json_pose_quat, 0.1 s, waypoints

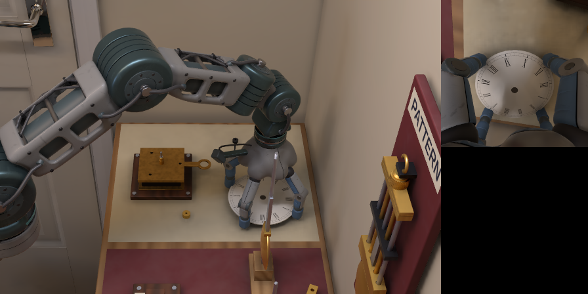R 599 284 761, 0 0 -100, 31 95 0, 131, tips 0 -75 158, 75 0 158, 0 76 158, -75 0 158. Camera 685 -618 1768, -14 70 -70, 97 22 3
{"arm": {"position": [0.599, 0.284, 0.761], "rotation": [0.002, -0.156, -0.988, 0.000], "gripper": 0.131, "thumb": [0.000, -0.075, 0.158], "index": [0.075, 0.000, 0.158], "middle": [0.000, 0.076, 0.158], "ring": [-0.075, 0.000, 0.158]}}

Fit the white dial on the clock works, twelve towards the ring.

{"arm": {"position": [0.598, 0.284, 0.797], "rotation": [0.003, -0.158, -0.988, 0.000], "gripper": 0.116, "thumb": [0.000, -0.060, 0.159], "index": [0.050, 0.000, 0.159], "middle": [0.000, 0.051, 0.159], "ring": [-0.050, 0.000, 0.159]}}
